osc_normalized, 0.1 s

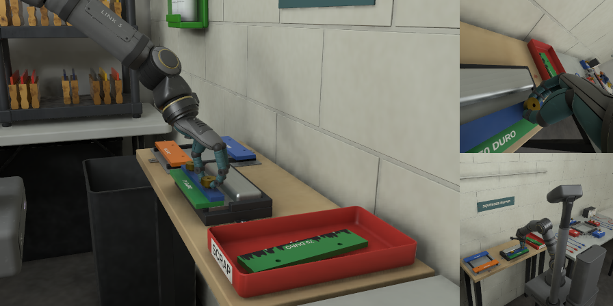R 494 -67 63, 0 1 -100, 51 -86 -1, 19, tips 14 24 104, 20 55 105, 6 56 105. Base. Camera 245 -834 342, 34 90 -27, 94 -35 0

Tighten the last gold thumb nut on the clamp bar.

[0.005, 0.001, 0.001, 0.009, 0.006, -0.312, 0.91, 0.000, 0.000, 0.000, 0.000, 0.000, 0.000, 0.000, 0.000, 0.000, 0.000, 0.000, 0.000]
